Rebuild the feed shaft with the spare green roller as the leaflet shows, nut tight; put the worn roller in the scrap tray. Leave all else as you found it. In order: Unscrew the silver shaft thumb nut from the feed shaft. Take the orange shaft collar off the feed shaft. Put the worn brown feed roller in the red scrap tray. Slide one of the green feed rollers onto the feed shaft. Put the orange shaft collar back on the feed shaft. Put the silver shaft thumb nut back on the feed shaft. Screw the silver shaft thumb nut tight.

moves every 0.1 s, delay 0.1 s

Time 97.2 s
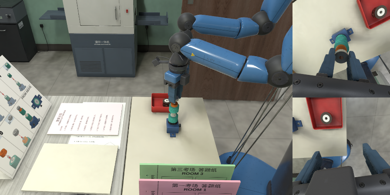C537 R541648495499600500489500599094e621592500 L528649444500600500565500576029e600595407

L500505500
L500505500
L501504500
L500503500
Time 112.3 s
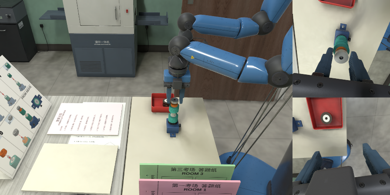C537 R541648495499600500489500599094e621592500 L529651444500600500599500517038e600595407

L500500500500445500500
L500500500500449500500
L500500500500469500500
L500499500500489500500
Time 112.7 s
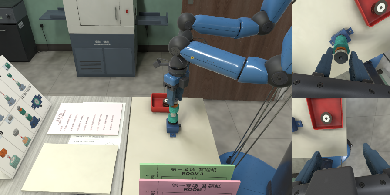C537 R541648495499600500489500599094e621592500 L529651444500600500566500576038e600595407

hold
L500500500500500500462
L500500500500501500500
hold
hold
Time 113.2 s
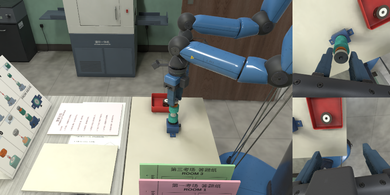C537 R541648495499600500489500599094e621592500 L528651444500600500564500577038e600595408

hold
hold
L501500500500504500500
L501500500500523500500
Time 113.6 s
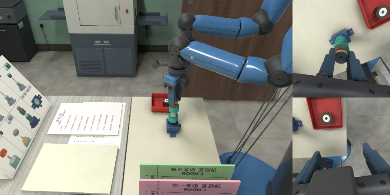C537 R541648495499600500489500599094e621592500 L528651444500600500565500576029e600595407

L501500500500543500500
L500500500500553500500
L500500499500554500500
L500500499500554500500
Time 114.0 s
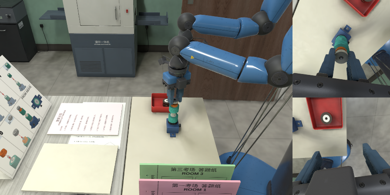C537 R541648495499600500489500599094e621592500 L529651444500600500595500531029e600595408

L500500499500555500500
L500500500500555500500
L500500500500554500500
L500500500500554500500
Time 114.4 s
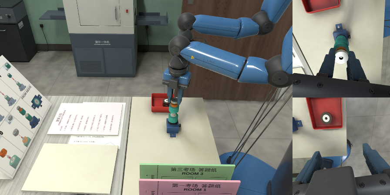C537 R541648495499600500489500599094e621592500 L529651444500600500582500442029e600595407

L499500500500555500500
L499500500500555500500
L499500500500554500500
L499500500500554500500
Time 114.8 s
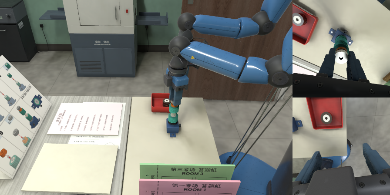C537 R541648495499600500489500599094e621592500 L529651444500600500513500401029e600595407

L499500500500555500500
L499500500500555500500
L499500500500555500500
L499500501500554500500
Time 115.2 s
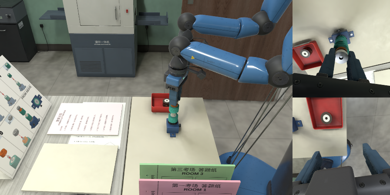C537 R541648495499600500489500599094e621592500 L529651443500600500435500424029e600595407

L499500501500554500500
L500500501500555500500
L500500501500555500500
L500500501500555500500
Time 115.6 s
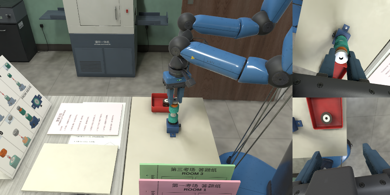C537 R541648495499600500489500599094e621592500 L529652443500600500401500486029e600595407

L500500501500555500500
L500500501500554500500
L500500501500554500500
L500500501500555500500
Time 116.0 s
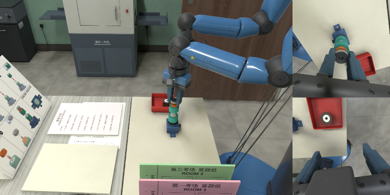C537 R541648495499600500489500599094e621592500 L528652443500600500430500571029e600595407

L501500501500555500500
L501500501500554500500
L501500500500551500500
L501500500500532500500
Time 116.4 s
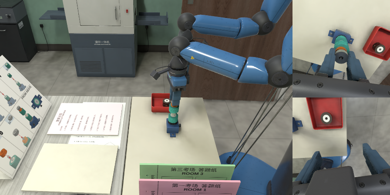C537 R541648495500600500489500599094e621592500 L528652444500600500505500600029e600595407

hold
hold
L501500500500500500500
L501500500500500500510
hold
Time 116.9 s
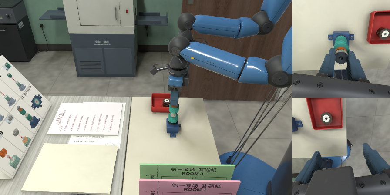C537 R541648495500600500489500599094e621592500 L528652444500600500523500597029e600595407

hold
hold
L500500500500496500500
L500500500500477500500
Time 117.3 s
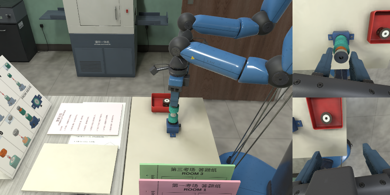C537 R541648495499600500489500599094e621592500 L529652444500600500522500598039e600595407

L499499500500457500500
L499499500500448500500
L500499500500446500500
L501500500500445500500
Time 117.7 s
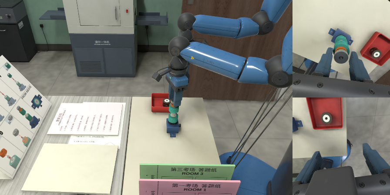C537 R541648495499600500489500599094e621592500 L528652444500600500460500591039e600595407

L501500500500445500500
L500500500500445500500
L500500500500446500500
L500500500500446500500
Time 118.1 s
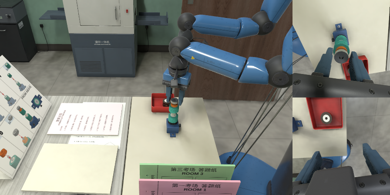C537 R541648495499600500489500599094e621592500 L529652444500600500402499522039e600595407

L500500500500445499500
L500499500500445499500
L500499500500446500500
L500500500500446500500
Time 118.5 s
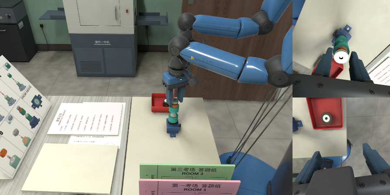C537 R541648495499600500489500599094e621592500 L528652444500600500418500442039e600595407

L500500500500445500500
L500499500500445500500
L500499500500446500500
L501500500500446500500
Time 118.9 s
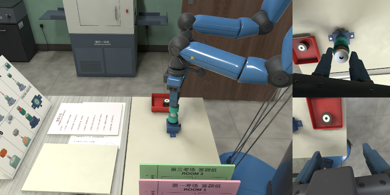C537 R541648495499600500489500599094e621592500 L528652444500600500477500403039e600595407

L500500500500446500500
L500500500500445500500
L500500500500445500500
L500500500500446500500
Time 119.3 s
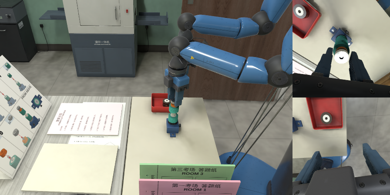C537 R541648495499600500489500599094e621592500 L528652444500600500557500418039e600595407

L500499500500446500500
L500499500500445500500
L500500500500445500500
L501500500500446500500
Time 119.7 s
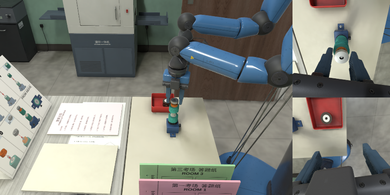C537 R541648495499600500489500599094e621592500 L528652444500600500599500486039e600595407

L501500500500446500500
L500500500500445500500
L500500500500449500500
L500499500500469500500
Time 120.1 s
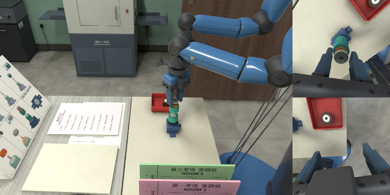C537 R541648495499600500489500599094e621592500 L528652444500600500577500563039e600595407

L500499500500489500500
hold
L500500500500500500462
hold
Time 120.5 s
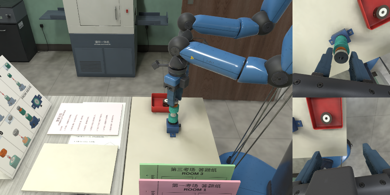C537 R541648495499600500489500599094e621592500 L528652444500600500564500577039e600595407

hold
hold
hold
hold
L501500500500504500500
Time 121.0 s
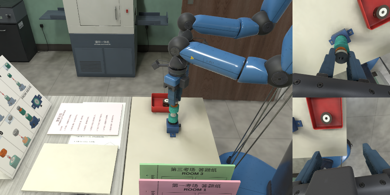C537 R541648495499600500489500599094e621592500 L528652444500600500564500577028e600595407

L501500500500523500500
L500500500500544500500
L500500500500553500500
L500500500500554501500
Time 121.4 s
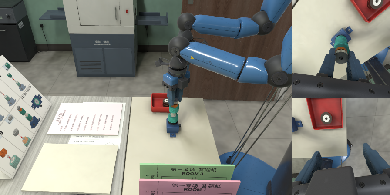C537 R541648495499600500489500599094e621592500 L529652444500600500587500550028e600595407

L500500500500555500500
L500500499500554500500
L500500499500554500500
L500500500500555500500
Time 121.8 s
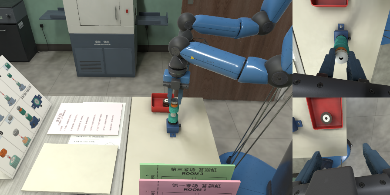C537 R541648495499600500489500599094e621592500 L529652444500600500596500470028e600595407

L500500500500555500500
L499500500500554500500
L499500500500554500500
L499500500500555500500
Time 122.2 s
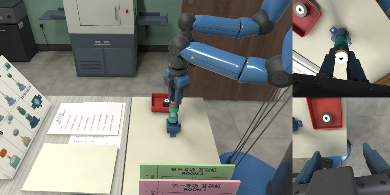C537 R541648495499600500489500599094e621592500 L529652444500600500543500410028e600595407

L499500500500555500500
L499500500500555500500
L499500500500555500500
L499500500500554500500
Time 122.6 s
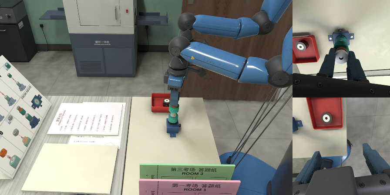C537 R541648495499600500489500599094e621592500 L529652443500600500461500408028e600595407

L499500501500554500500
L499500501500554500500
L500500501500555500500
L500500501500555500500
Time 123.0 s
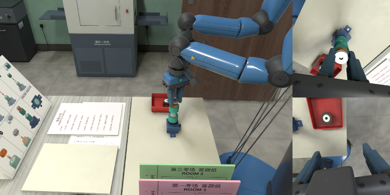C537 R541648495499600500489500599094e621592500 L529652443500600500403500476028e600595407

L500500501500555500500
L500500501500554500500
L500500501500554500500
L500500501500555499500
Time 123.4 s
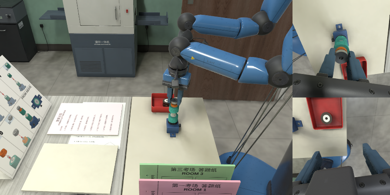C537 R541648495499600500489500599094e621592500 L528652443500600500417500555028e600595407

L500500501500555499500
L500500501500554500500
L501500501500554500500
L501500500500551500500
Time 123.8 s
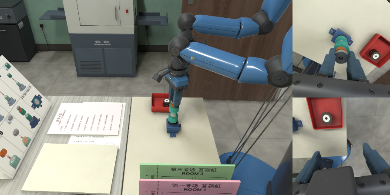C537 R541648495499600500489500599094e621592500 L528652444500600500474500597028e600595407

L501500500500532500500
L501500500500511500500
hold
hold
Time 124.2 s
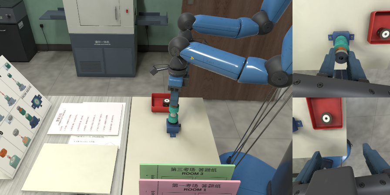C537 R541648495500600500489500599094e621592500 L528652444500600500523500597028e600595407

L501500500500500500510
hold
hold
hold
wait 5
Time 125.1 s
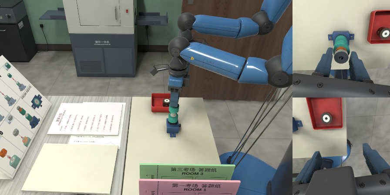C537 R541648495499600500489500599094e621592500 L529652444500600500523500597038e600595407

hold
L499499500500496500500
L499500500500478500500
L500500500500459500500
